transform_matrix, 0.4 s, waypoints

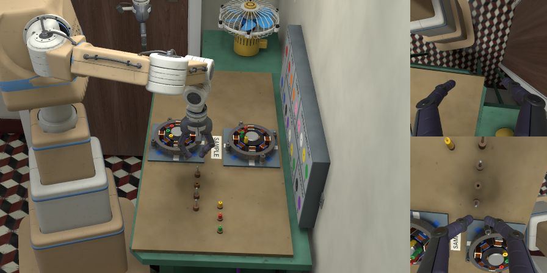R 391 -293 915, 0 0 -100, -97 23 0, 19, tips 0 -18 146, 0 18 146. L 341 272 986, 0 0 -100, 12 99 0, 89, tips 0 53 146, 0 -52 147. Base. Camera 61 -1450 2049, 22 72 -66, 96 -27 3
right matrix: -0.228 -0.974 -0.002 0.391 -0.974 0.228 0.001 -0.293 -0.001 0.002 -1.000 0.915; gripper: 0.019; thumb: 0.000 -0.018 0.146; index: 0.000 0.018 0.146
left matrix: -0.993 0.120 0.001 0.341 0.120 0.993 -0.002 0.272 -0.001 -0.001 -1.000 0.986; gripper: 0.089; thumb: 0.000 0.053 0.146; index: 0.000 -0.052 0.147
base: 0.000 0.000 0.000

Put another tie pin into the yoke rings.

right matrix: -0.288 -0.958 0.002 0.395 -0.958 0.288 -0.001 -0.311 0.000 -0.002 -1.000 0.898
left matrix: -0.993 0.120 0.001 0.342 0.120 0.993 -0.002 0.271 -0.002 -0.002 -1.000 0.986; thumb: 0.000 0.054 0.146
